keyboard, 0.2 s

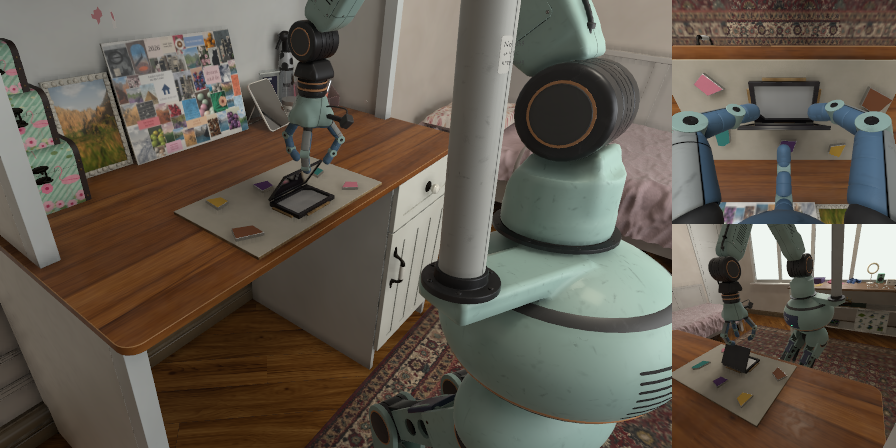R -37 402 914, -1 100 0, -92 0 -39, 59, tips 0 -38 140, 33 19 140, -32 18 139. Base. Camera 515, 3 52 85, 100 -5 0

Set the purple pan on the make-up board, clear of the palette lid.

> a10 r2 w7 e4 x8 thumb 0 5 -6 index -4 -2 -6 middle 3 -3 -6
